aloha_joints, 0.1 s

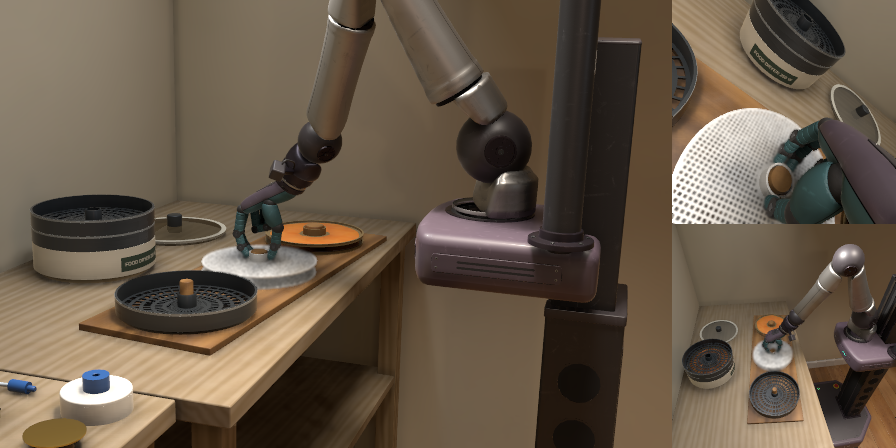R joints -19 35 -33 128 -45 -22 53, 478 -55 911, -1 0 -100, 99 -13 -1, 31, tips 15 21 124, 24 67 125, 6 67 125, -9 40 61, -21 40 55. Torso joints 723. Base. Camera -122 1390 1344, 29 -93 -24, -95 -31 2
[-0.331, 0.604, -0.580, 2.226, -0.794, -0.384, 0.925, 0.32, 0.015, 0.021, 0.124, 0.024, 0.067, 0.125, 0.006, 0.067, 0.125, -0.009, 0.040, 0.061, -0.021, 0.040, 0.055, 0.723, 0.000, 0.000, 0.000]

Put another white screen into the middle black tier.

[-0.290, 0.511, -0.534, 2.225, -0.891, -0.302, 0.978, 0.17, 0.016, 0.037, 0.121, 0.023, 0.060, 0.123, 0.006, 0.058, 0.123, -0.009, 0.040, 0.060, -0.020, 0.040, 0.053, 0.723, 0.000, 0.000, 0.000]
